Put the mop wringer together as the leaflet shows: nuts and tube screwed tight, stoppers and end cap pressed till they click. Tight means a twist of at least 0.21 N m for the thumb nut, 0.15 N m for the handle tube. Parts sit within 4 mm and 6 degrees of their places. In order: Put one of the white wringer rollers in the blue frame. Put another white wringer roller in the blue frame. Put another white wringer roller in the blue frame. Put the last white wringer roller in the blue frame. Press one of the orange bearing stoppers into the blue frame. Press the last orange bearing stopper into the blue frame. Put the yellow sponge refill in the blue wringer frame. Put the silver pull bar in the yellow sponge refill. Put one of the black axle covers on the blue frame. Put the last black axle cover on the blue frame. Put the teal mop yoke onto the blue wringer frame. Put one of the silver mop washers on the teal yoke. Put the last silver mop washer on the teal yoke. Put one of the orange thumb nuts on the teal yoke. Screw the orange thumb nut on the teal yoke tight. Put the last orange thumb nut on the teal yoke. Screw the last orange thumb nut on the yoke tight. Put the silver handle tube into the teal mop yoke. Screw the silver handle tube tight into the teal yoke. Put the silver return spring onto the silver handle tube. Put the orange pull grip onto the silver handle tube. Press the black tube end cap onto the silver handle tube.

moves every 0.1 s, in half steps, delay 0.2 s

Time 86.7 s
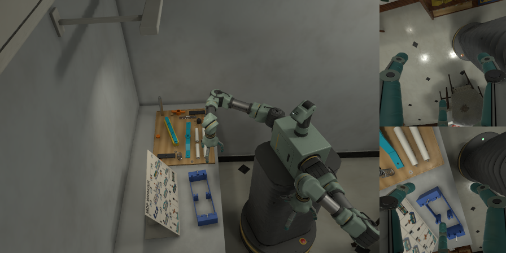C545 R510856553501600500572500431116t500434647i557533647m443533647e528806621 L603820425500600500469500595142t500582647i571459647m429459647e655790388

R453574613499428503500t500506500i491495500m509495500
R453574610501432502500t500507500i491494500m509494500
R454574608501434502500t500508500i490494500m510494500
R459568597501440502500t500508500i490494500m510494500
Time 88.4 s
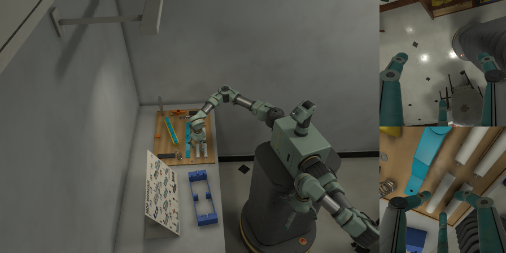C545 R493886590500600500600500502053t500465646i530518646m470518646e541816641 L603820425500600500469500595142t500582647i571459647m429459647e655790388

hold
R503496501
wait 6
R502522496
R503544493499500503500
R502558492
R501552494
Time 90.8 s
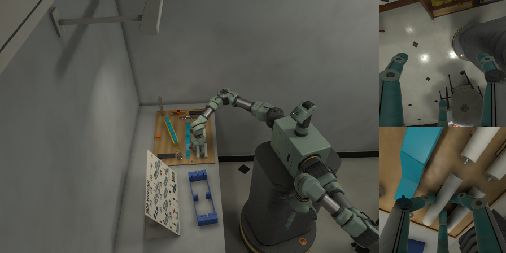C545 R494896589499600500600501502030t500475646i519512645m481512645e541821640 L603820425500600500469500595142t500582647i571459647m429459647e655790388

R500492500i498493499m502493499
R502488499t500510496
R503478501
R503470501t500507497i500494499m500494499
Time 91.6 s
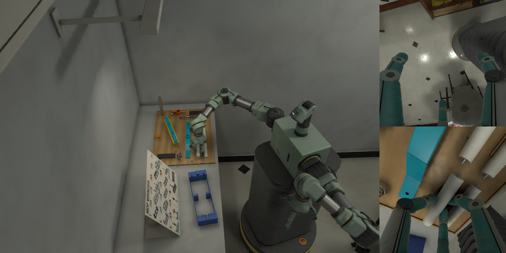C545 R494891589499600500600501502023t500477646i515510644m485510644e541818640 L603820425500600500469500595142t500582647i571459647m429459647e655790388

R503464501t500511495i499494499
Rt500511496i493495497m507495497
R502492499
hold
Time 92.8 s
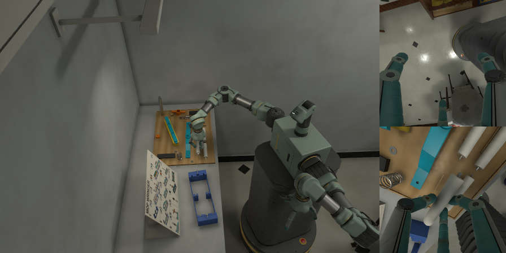C545 R493877582499600500600501504026t500477647i516511645m484511645e537813635 L603820425500600500469500595142t500582647i571459647m429459647e655790388

R503456352499494498500t500506498i494496497m506496497
R503464349500494500500t500509497i491495496m509495496
R502472347498494501500i493495497m507495497
R502482347498494501500i496495498m504495498
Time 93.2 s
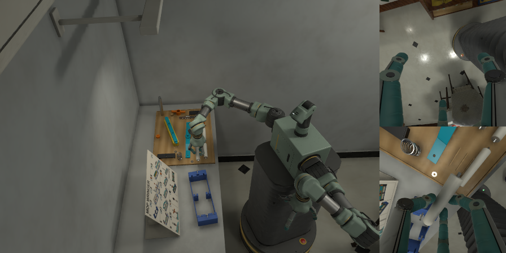C545 R493869558500600500600500507024t500476647i514511645m486511644e526808618 L603820425500600500469500595142t500582647i571459647m429459647e655790388

R502492347498494501500t500507497i501496500m499496500
R502502347500492500500t500505498i504497501m496497501
R502512347498492501500t500504499i505498502m495498502
R502522347t500503499i505499501m495499501
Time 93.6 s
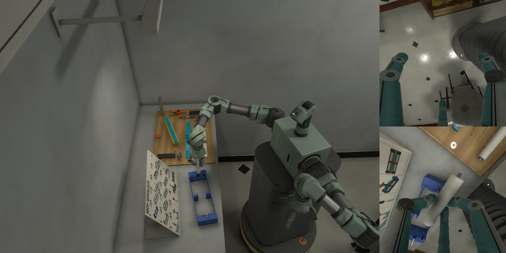C545 R493867532500600500599500510020t500477646i511511644m489511643e519807595 L603820425500600500469500595142t500582647i571459647m429459647e655790388

R503532352498494501500i505499501m495499501
R502538355498494501500t500503499i503500501m497500501
R501542365498494501500t500502500m498500501
R503546378t500503499i498498499m502498499
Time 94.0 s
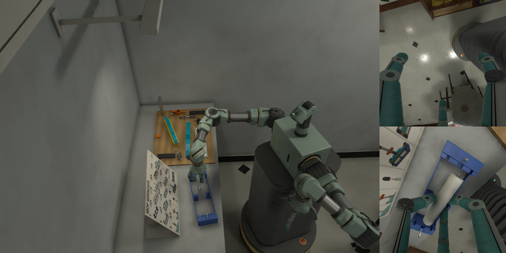C545 R493871506500600500599500514026t500476647i516512645m484511645e517810570 L603820425500600500469500595142t500582647i571459647m429459647e655790388

R501546401498496501500i498498499m502498499
R502546427t500502500i500499500m500499500
R501536454i501499500m499499500
R502522477t500502499i502499500m498499500
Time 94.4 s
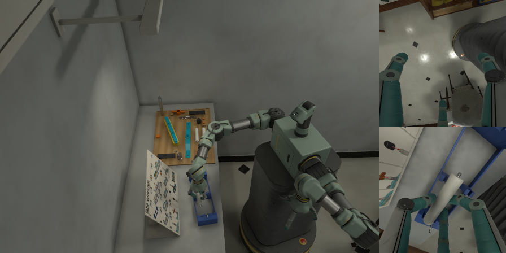C545 R493879486500600499599500517027t500476647i516512646m484512645e522816549 L603820424500600500469500595142t500582647i571459647m429459647e655790388

hold
hold
Ri499498500m501498500
Rt500507498i497496499m503496499
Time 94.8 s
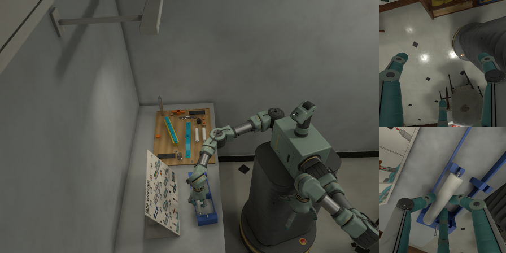C545 R493883481500600499599500517029t500475647i517512646m483512646e523818545 L603820425500600500469500595142t500582647i571459647m429459647e655790388

Rt500510496i495494497m505494497
Rt500509497m504495498
Rt500507498i498496499m502496499
R502498506t500506498i499497499m501497499
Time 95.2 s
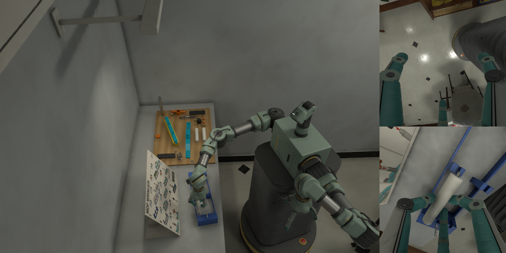C545 R493883481500600499598500517027t500475647i516512646m484512645e523818545 L603820425500600500469500595142t500582647i571459647m429459647e655790388

Ri500497499
Rt500505498i500498500m500497500
R502496503i501498500m499498500
Ri500497500m500497500
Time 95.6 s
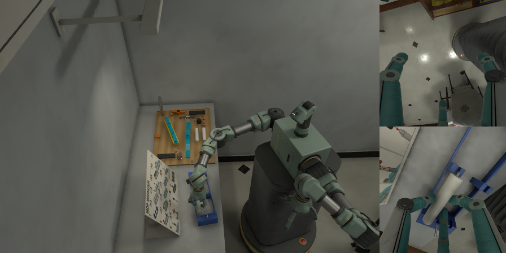C545 R493883481500600499598500517027t500475647i516512645m484512645e523818546 L603820425500600500469500595142t500582647i571459647m429459647e655790388

hold
hold
hold
hold
Ri501498500m499498500
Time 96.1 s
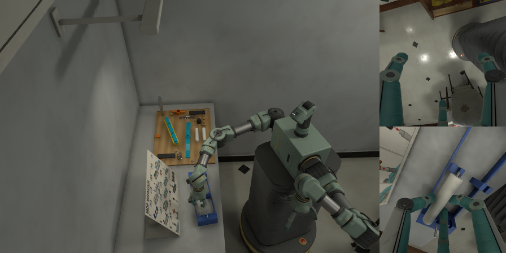C545 R493883481500600499599500517028t500475647i516512646m484512646e523818546 L603820425500600500469500595142t500582647i571459647m429459647e655790388

hold
Rt500504499
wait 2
Ri501498500m499498500
Ri502498500m498498500
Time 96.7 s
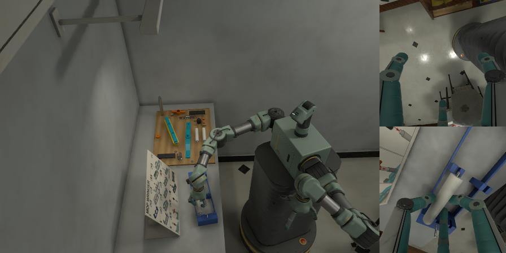C545 R493883481500600499599500517028t500475647i517512646m483512646e523818546 L603820425500600500469500595142t500582647i571459647m429459647e655790388

Rt500504499
Rt500503499
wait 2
R501506502497502499500t500504499i501498500m499498500
R500514500494502499500i500498500m500498500
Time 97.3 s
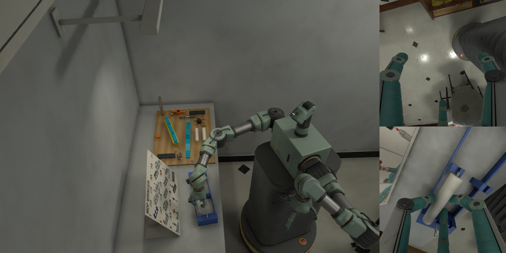C545 R493883481500600499599500517029t500475648i517512646m483512646e523818546 L603820425500600500469500595142t500582647i571459647m429459647e655790388

R500518500t500505498
R501516502
R501516502t500504499i501498500m499498500
R502518503
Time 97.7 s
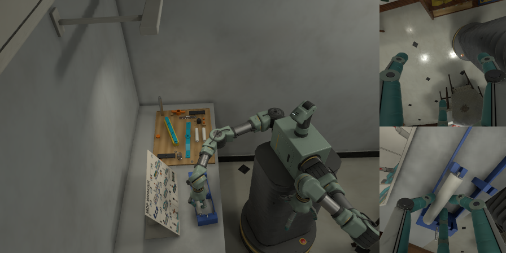C545 R492886481501600497599500516029t500475647i517512646m483512646e523820546 L603820425500600500469500595142t500582647i571459647m429459647e655790388

R502520503
R502518503i502498500m498498500
R502514503t500503499i502499500
Rm498499500
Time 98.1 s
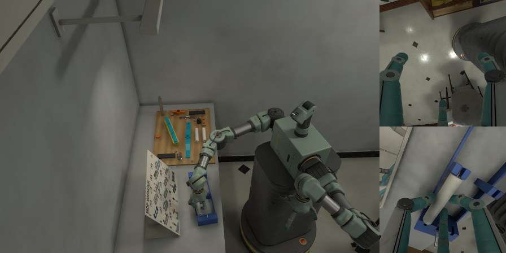C545 R492890481501600497599500516029t500475648i517512646m483512646e523822546 L603820425500600500469500595142t500582647i571459647m429459647e655790388

R502502503
hold
Rt500504499i500498500m500498500
Rt500505498i499497499m501497499
Ri498497499m502497499
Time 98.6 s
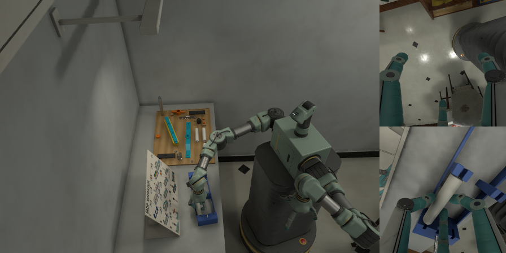C545 R492891481500600497599500516029t500475647i518512646m483512646e523823546 L603820425500600500469500595142t500582647i571459647m429459647e655790388

hold
Rt500502499i499499500m500499500
Rt500500501i501500500m499500500
R501494502t500498500i502501500m498501500
R501492502t500497500i503502500m497502500
R501482502t500496499i504502500m496502500
R502472503t500493499i508504500m493504500
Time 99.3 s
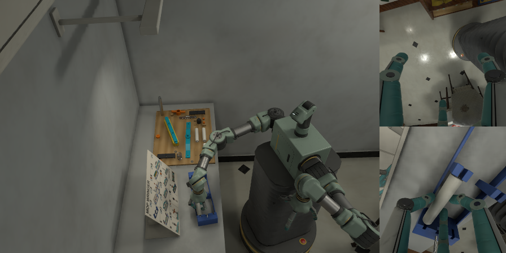C545 R492891481500600497599500516031t500474648i518513646m482513646e523823546 L603820425500600500469500595142t500582647i571459647m429459647e655790388

R504456517i508503501m492503501
R505444540500502500500t500497500
R508440574
R510442606500504500500i502500500m498500500
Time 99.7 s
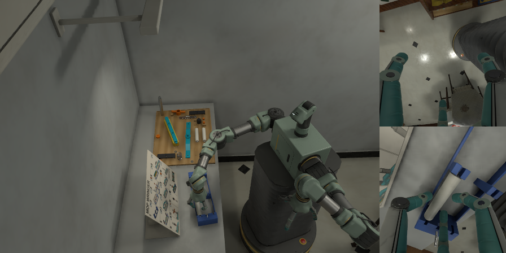C545 R492886482500600497599500516047t500466647i526517646m474517646e522819549 L603820424500600500469500595142t500582647i571459647m429459647e655790388

R512450631e473474633
R514454644502504499500e482482644
R516460650502504499500m499500500e492482644
R517464652502504499500
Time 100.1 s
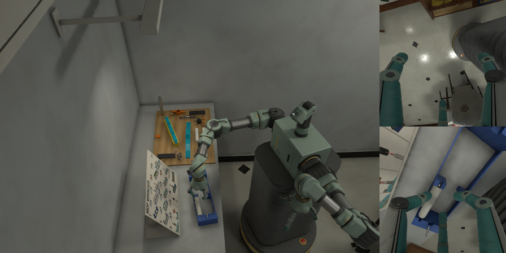C545 R494877499500600497599501515050t500466647i528517647m472517647e517814571 L603820425500600500469500595142t500582647i571459647m429459647e655790388

R515470653502504499500i501500500
R515476653502504499500
R515480656502504499500t500499500m499501500
R515484656502504499500
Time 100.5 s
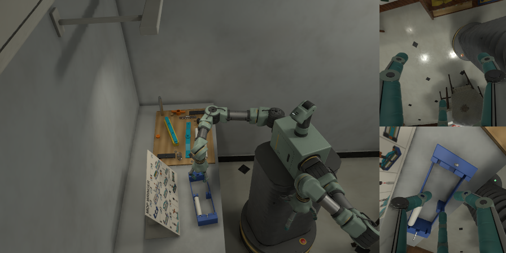C545 R496872525500600497599501512051t500466647i529517647m471517647e519811597 L603820425500600500469500595142t500582647i571459647m429459647e655790388

R515490656502506499500
R516496655
R516502655502504499500i501501500
R515506653502504499500
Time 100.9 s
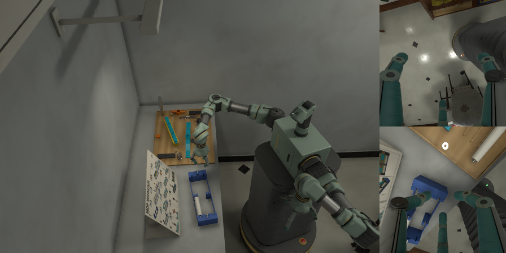C545 R499869551500600498600501509053t500466647i529517647m470518647e527809620 L603820425500600500469500595142t500582647i571459647m429459647e655790388

R515512653503504501500
R515516653503506501500
R515520653
R514526651502504499500
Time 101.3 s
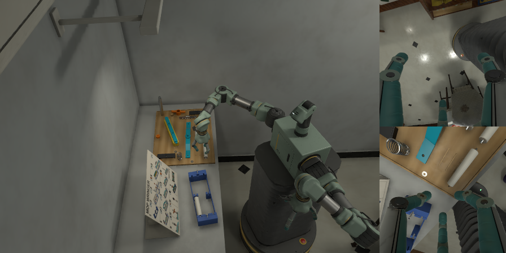C545 R501871573500600498600501507053t500466647i530518647m470518647e537810635 L603820425500600500469500595142t500582647i571459647m429459647e655790388

R515530649502504499500
R516534648
R515536639503504501500
R514536625
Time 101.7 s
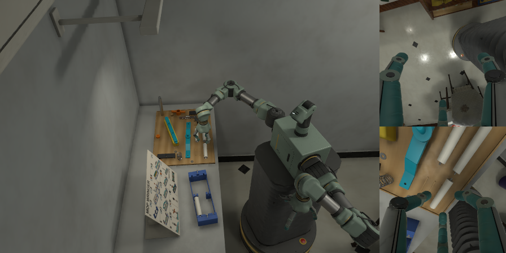C545 R503876602500600499600500504054t500466647i530518647m470518647e556814653 L603820425500600500469500595142t500582647i571459647m429459647e655790388

R510536606
R508538581
R507532553
hold
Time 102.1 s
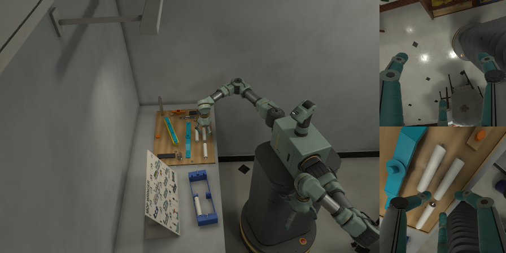C545 R505882623500600500600500503054t500466647i530518647m470518647e566816659 L603820425500600500469500595142t500582647i571459647m429459647e655790388

R502506511
hold
hold
hold
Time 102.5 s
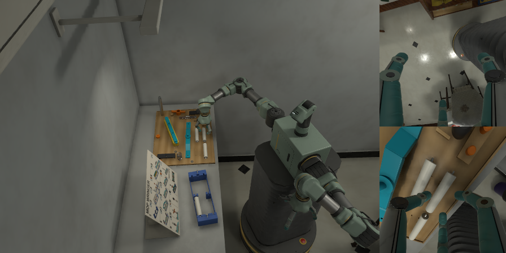C545 R506886628500600500600500503054t500466647i530518647m470518647e568816660 L603820425500600500469500595142t500582647i571459647m429459647e655790388

hold
hold
R502498496
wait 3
R502496499
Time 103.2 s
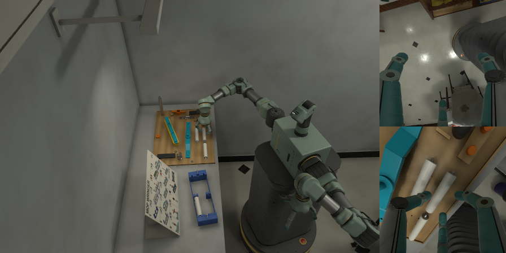C545 R506886628500600500600500503054t500466647i530518647m470518647e567816660 L603820425500600500469500595142t500582647i571459647m429459647e655790388

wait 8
R503520498500502500500t500503499i497498499m503498499
R502542496t500507498i493496498m507495498
R502554496t500503499i498499499m502498499
R502550496t500499501i500500501m499500501
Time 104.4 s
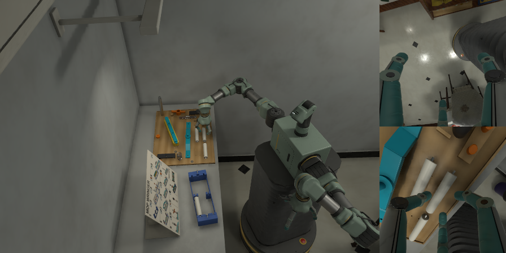C545 R506889627500600500600500502047t500469646i528516646m473516646e567816660 L603820425500600500469500595142t500582647i571459647m429459647e655790388

R501532497t500497501
R502514499
R502502499500500500500
Rt500505500i496498500m504498500
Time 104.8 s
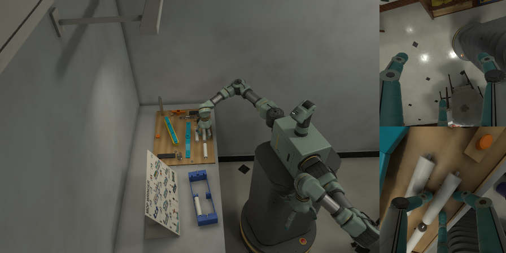C545 R505896627500600500600500502048t500468647i528516647m472516647e565818659 L603820425500600500469500595142t500582647i571459647m429459647e655790388

Ri496497500m505498500
Rt500505500i496497500m505498500
Rt500505500i496497500m505497500
Rt500501500i495498500m504497500
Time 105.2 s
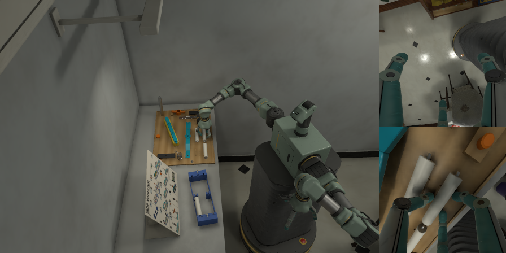C545 R506896627500600500600500502041t500472647i525514647m476514647e565818659 L603820425500600500469500595142t500582647i571459647m429459647e655790388

Rt500502499i497499499m503498499
Rt500505498i494497497m506496497
Rt500506498
Rt500507498i494496498m507495497
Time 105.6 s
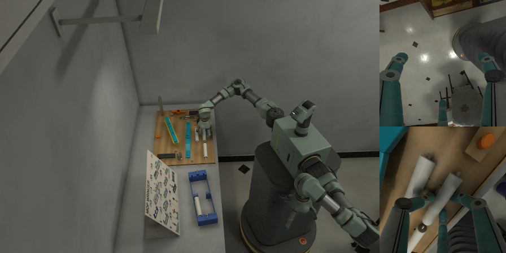C545 R505896627500600500600500502034t500473647i521512646m479513647e565818659 L603820425500600500469500595142t500582647i571459647m429459647e655790388

Rt500508498i495495498
Rt500508497i495494498m506494497
R501492502t500510497i494493497m506493497
R501486502t500511496i493492496m507492496
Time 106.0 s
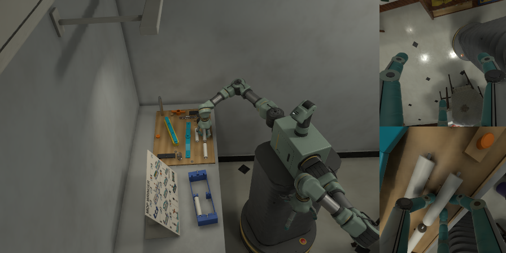C545 R506896627500600500600500502029t500475646i517512645m483512645e565818659 L603820425500600500469500595142t500582647i571459647m429459647e655790388

R500478500
R502470499
R502460499
R502452499
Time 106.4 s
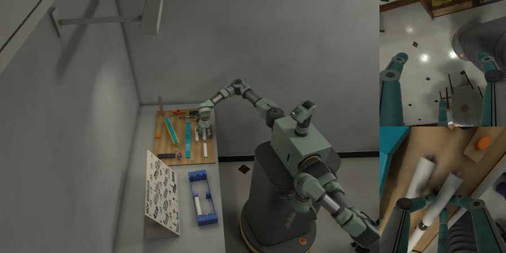C545 R505893627500600500600500502027t500476646i516511645m484512645e566817659 L603820425500600500469500595142t500582647i571459647m429459647e655790388

R503450501i495492497m505491497
R503450501
R503464501
Ri493494496m508494496
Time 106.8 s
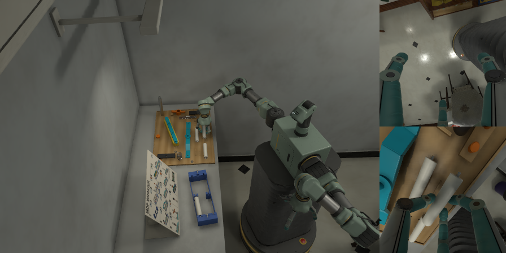C545 R505886627500600500600500502027t500475646i516511645m484511645e567816660 L603820425500600500469500595142t500582647i571459647m429459647e655790388

hold
R502496499
hold
hold
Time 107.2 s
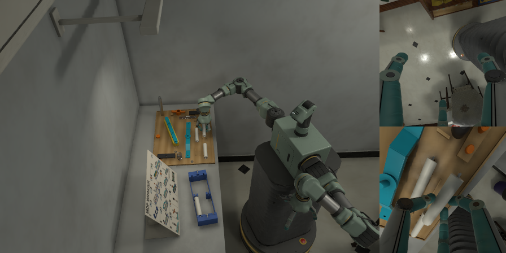C545 R506884627500600500600500502022t500476646i512511643m488511644e567816660 L603820425500600500469500595142t500582647i571459647m429459647e655790388

R502488467
R505478435500498500500t500508497i498496499m502495499
R506466397i499496499m500496499e453488473 Le497500499
R506462379500498500500t500507498i500497500e440484463
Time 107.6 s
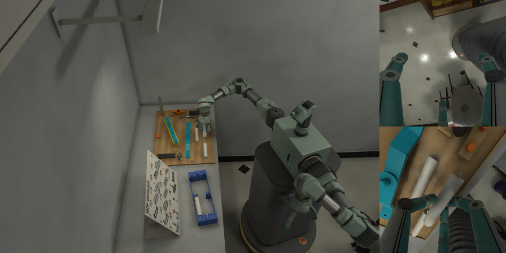C545 R506882623500600500600500502019t500477646i511510643m489510643e565816659 L603820425500600500469500595142t500582647i571459647m429459647e655790388

R507458366500496500500t500506498i501497500m499497500
R508460360t500505498i502497500m498497500
R509462357497496499500t500505498i503498501m497498501
R509464357497496499500t500504499i503498501m497498501
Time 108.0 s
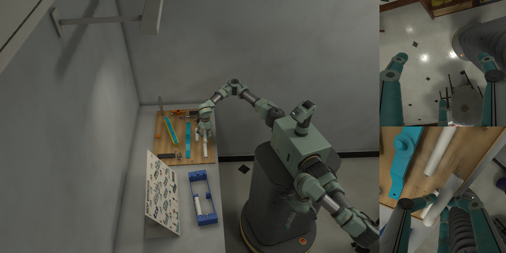C545 R506877604500600500600500504020t500477646i512510643m489510643e558814654 L603820425500600500469500595142t500582647i571459647m429459647e655790388

R510470356499496498500
R509474355500494500500t500505498
R508480353500494500500t500504498i503498500m497498500e415488398
R508482353498494501500i504499501m496498501e420486387
